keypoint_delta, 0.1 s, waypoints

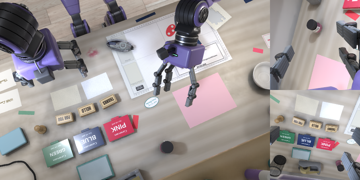R -212 627 212, 0 100 0, 93 0 38, 128. L 126 732 181, -10 65 -75, -70 49 52, 92. Camera 1651, 0 97 26, 100 0 0

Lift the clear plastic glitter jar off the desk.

L499539489481451455514493504
